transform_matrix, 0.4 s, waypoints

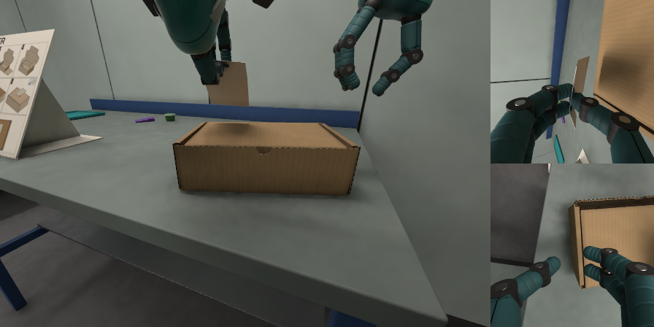R 535 -154 156, -9 18 -98, 3 98 18, 26, tips 0 -22 145, 12 21 147, -12 21 147. L 527 67 181, 91 -3 -41, -41 0 -91, 0, tips 0 5 145, 12 -6 146, -12 -7 146. Base. Head 4 22. Camera 197 6 157, 92 6 -38, 6 -100 0
right matrix: -0.996 0.028 -0.089 0.535 0.011 0.983 0.185 -0.154 0.093 0.183 -0.979 0.156; gripper: 0.026; thumb: 0.000 -0.022 0.145; index: 0.012 0.021 0.147; middle: -0.012 0.021 0.147
left matrix: -0.031 -0.413 0.910 0.527 -0.999 0.001 -0.033 0.067 0.013 -0.911 -0.413 0.181; gripper: 0.000; thumb: 0.000 0.005 0.145; index: 0.012 -0.006 0.146; middle: -0.012 -0.007 0.146
base: 0.000 0.000 0.000
head: 0.062 0.387

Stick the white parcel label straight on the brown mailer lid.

right matrix: -0.995 0.038 -0.096 0.577 0.015 0.974 0.228 -0.138 0.102 0.225 -0.969 0.151; thumb: 0.000 -0.022 0.146
left matrix: -0.022 -0.413 0.911 0.525 -1.000 -0.002 -0.025 0.002 0.013 -0.911 -0.413 0.169; thumb: 0.000 -0.010 0.138; index: 0.012 0.009 0.139; middle: -0.012 0.008 0.139
head: 0.060 0.384
